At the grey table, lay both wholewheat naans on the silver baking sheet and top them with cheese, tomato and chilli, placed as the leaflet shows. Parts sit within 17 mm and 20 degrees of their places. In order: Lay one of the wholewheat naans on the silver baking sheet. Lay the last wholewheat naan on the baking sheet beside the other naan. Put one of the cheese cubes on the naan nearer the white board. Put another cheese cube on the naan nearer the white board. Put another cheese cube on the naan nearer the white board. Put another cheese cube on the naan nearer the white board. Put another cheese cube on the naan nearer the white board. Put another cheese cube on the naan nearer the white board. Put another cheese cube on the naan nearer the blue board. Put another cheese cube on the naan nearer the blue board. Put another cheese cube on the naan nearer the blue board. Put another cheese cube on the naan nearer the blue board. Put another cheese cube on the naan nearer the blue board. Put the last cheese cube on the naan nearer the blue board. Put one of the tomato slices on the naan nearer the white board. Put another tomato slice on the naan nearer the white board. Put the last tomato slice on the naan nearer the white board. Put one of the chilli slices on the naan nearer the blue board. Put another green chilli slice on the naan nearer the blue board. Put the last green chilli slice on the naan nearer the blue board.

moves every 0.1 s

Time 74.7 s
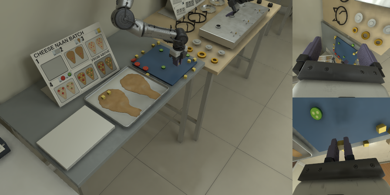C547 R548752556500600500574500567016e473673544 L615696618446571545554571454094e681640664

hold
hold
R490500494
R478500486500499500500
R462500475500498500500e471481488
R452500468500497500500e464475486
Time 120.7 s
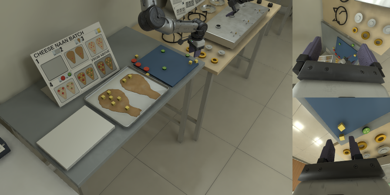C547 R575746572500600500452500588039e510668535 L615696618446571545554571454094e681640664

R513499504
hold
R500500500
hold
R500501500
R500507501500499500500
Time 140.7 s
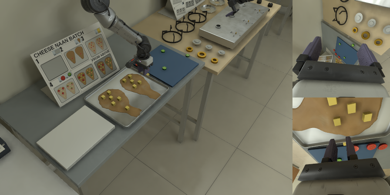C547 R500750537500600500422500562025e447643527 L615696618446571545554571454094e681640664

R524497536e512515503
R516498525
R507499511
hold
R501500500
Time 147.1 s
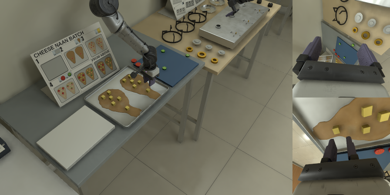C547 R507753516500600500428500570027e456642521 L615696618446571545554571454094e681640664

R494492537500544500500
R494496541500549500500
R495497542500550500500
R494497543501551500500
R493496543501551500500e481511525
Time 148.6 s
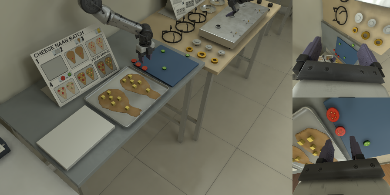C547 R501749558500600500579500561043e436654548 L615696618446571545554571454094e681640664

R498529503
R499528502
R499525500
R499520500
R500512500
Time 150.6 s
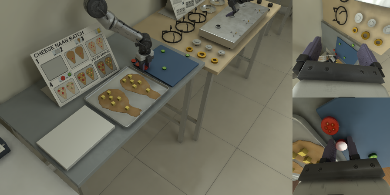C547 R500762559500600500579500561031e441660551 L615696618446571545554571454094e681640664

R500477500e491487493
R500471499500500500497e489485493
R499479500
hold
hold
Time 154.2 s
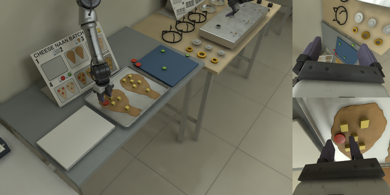C547 R450756490500600500563500578039e438642534 L615696618446571545554571454094e681640664

R521478538500496500500
R527490550500494500500
R532497557501494499500
R531498558501494499500
R530497557500494500500
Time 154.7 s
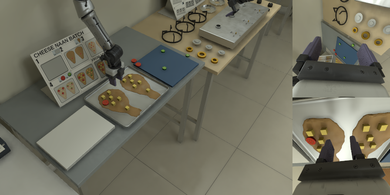C547 R464750517500600500554500584043e428633538 L615696618446571545554571454094e681640664

R531498557500494500500e497504507
R532498557501494500500e499507507
R531497556501494500500
R531497557500494500500
R531497557500494499500
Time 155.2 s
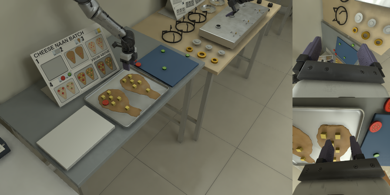C547 R480748546500600500545500589043e428638543 L615696618446571545554571454094e681640664

R530498554500494499500
R527498550500494500500
R521498538
R514499526501497500500
R506500512
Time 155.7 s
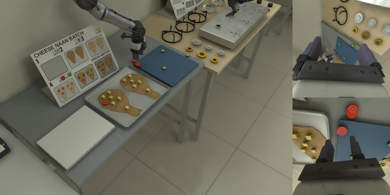C547 R491747566500600500538500593043e431648548 L615696618446571545554571454094e681640664

R502500505
hold
hold
R500511499
R500523499e510512500
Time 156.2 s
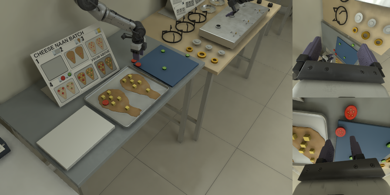C547 R491750566500600500538500593043e432649549 L615696618446571545554571454094e681640664

R500529500e513515501
R500528500
R499525500
R500521500
R500512500
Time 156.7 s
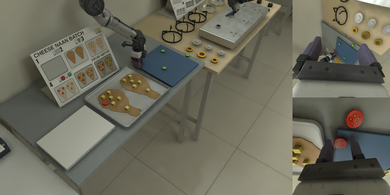C547 R491763566500600500538500593043e437656550 L615696618446571545554571454094e681640664

hold
hold
R500500500499500500497
R500500500
R500500500500500500500
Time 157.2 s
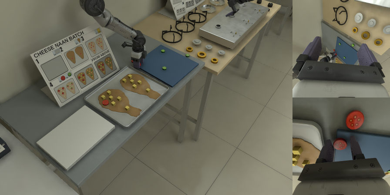C547 R491763567500600500538500593043e438657551 L615696618446571545554571454094e681640664

hold
R500500500500500500497
hold
R500500500500500500497
hold
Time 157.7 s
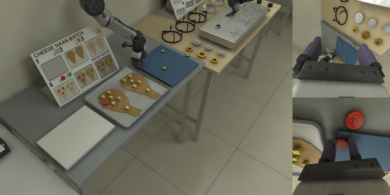C547 R491763567500600500538500593034e438657551 L615696618446571545554571454094e681640664

R500500500500500500497
hold
R500499500
R500494500500500500497
R500487500
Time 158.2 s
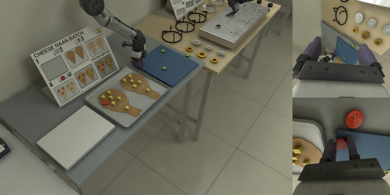C547 R491762567500600500538500593031e437657550 L615696618446571545554571454094e681640664

R500477500
R500471499500500500497
R500479499
R500492500
hold
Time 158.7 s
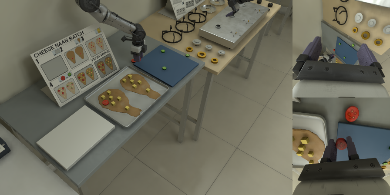C547 R491753566500600500538500593028e433651549 L615696618446571545554571454094e681640664

R500500500500500500497
hold
R500500500
R498500496500501500500
R494500487500502500500
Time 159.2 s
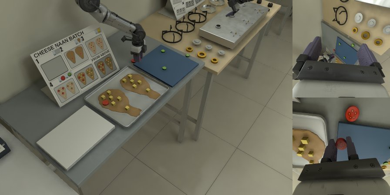C547 R491753566500600500538500593027e433651549 L615696618446571545554571454094e681640664

R488500474500504500500
R482500461500505500500
R477500451500506500500e495479484
R474499445500507500500
R474499443500508500500
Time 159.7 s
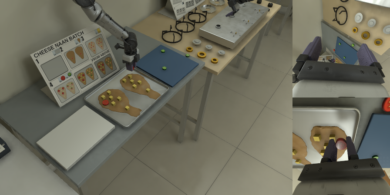C547 R482753546500600500546500589027e430643543 L615696618446571545554571454094e681640664

R474500443500508500500
R474500443500508500500
R474499443500508500500
R474501446500507500500
R477505450500507500500
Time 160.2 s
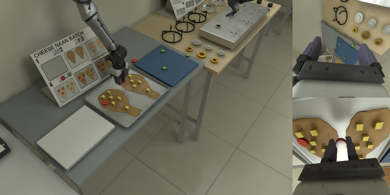C547 R467753514500600500559500581027e431637537 L615696618446571545554571454094e681640664

R483512461500506500500
R489521475
R495525489
R498521497
R499513500499500501512
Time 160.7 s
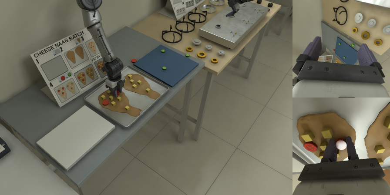C547 R463763505500600500562500578027e439644535 L615696618446571545554571454094e681640664

R499506500
R500502500500500500500
hold
R500500500
hold
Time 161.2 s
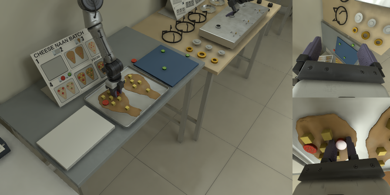C547 R463764505500600500562500578027e440645535 L615696618446571545554571454094e681640664

hold
hold
hold
hold
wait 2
R500489500
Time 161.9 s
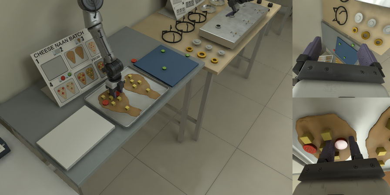C547 R463764505500600500562500578039e440645535 L615696618446571545554571454094e681640664

R501478502500500500504
R502470511
R506471525
R512481543
R516492557
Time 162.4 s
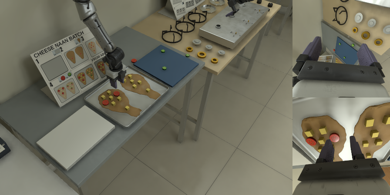C547 R465751514500600500562500578043e430635538 L615696618446571545554571454094e681640664

R518499565500499500500e490502513
R518500566
R518500564
R518499565
R518499565501499500500
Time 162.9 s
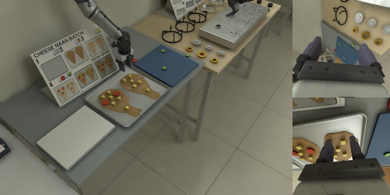C547 R473751544500600499562501579043e426639546 L615696618446571545554571454094e681640664

R518499564
R517500561
R516500557
R512500544500499500500
R508499530
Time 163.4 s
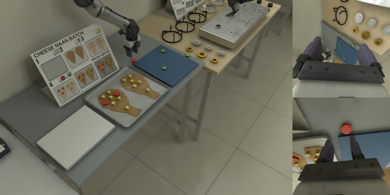C547 R482750575500600500561500579043e426648555 L615696618446571545554571454094e681640664

R503500514
R501500505
hold
hold
R500511499e506505498
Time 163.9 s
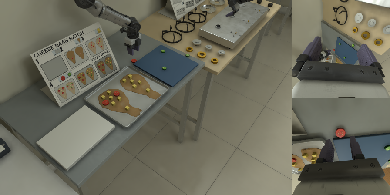C547 R483750580500600500560500580043e427650557 L615696618446571545554571454094e681640664

R500523499e510511500
R501530499e513516503
R500529500e512516504
R500525499
R500520499
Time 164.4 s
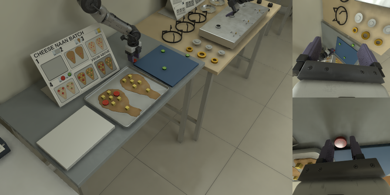C547 R483763580500600500560500580043e433657558 L615696618446571545554571454094e681640664

R500511500
hold
R500500500
R500500500500500500497
hold
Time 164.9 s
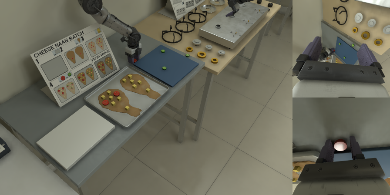C547 R483766580500600500560500580042e434659559 L615696618446571545554571454094e681640664

hold
R500500500500500500497
hold
R500500500500500500497
hold
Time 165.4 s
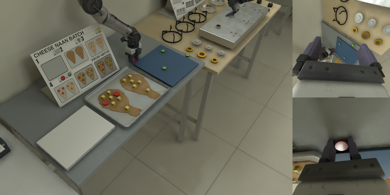C547 R483766580500600500560500580034e434659559 L615696618446571545554571454094e681640664

R500500500500500500497
hold
hold
R500500500500500500497
hold
R500499500
